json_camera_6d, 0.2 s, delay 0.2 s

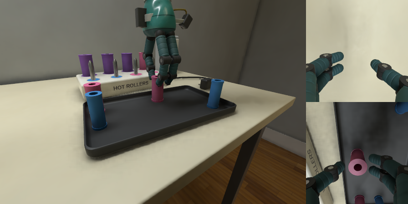R 11 -62 316, 1 92 40, 46 35 -81, 40, tips 0 -29 145, 12 28 147, -12 28 147. L -421 -37 52, 2 91 42, -54 -34 77, 46, tips 0 32 146, 12 -31 147, -12 -31 147. Base. Head -33 24. Camera 938, 0 -91 -41
{"right": {"position": [0.011, -0.062, 0.316], "rotation": [0.888, -0.196, 0.417, 0.460, 0.352, -0.815], "gripper": 0.040, "thumb": [0.000, -0.029, 0.145], "index": [0.012, 0.028, 0.147], "middle": [-0.012, 0.028, 0.147]}, "left": {"position": [-0.421, -0.037, 0.052], "rotation": [-0.841, 0.237, -0.487, -0.541, -0.342, 0.768], "gripper": 0.046, "thumb": [0.000, 0.032, 0.146], "index": [0.012, -0.031, 0.147], "middle": [-0.012, -0.031, 0.147]}, "base": [0.000, 0.000, 0.000], "head": [-0.577, 0.418]}

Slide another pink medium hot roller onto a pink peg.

{"right": {"position": [0.011, -0.057, 0.319], "rotation": [0.887, -0.196, 0.417, 0.461, 0.353, -0.814], "gripper": 0.038, "thumb": [0.000, -0.027, 0.145], "index": [0.012, 0.025, 0.147], "middle": [-0.012, 0.026, 0.147]}, "left": {"position": [-0.421, -0.037, 0.052], "rotation": [-0.841, 0.238, -0.487, -0.542, -0.341, 0.768], "gripper": 0.046, "thumb": [0.000, 0.032, 0.146], "index": [0.012, -0.031, 0.147], "middle": [-0.012, -0.031, 0.147]}, "base": [0.000, 0.000, 0.000], "head": [-0.577, 0.418]}
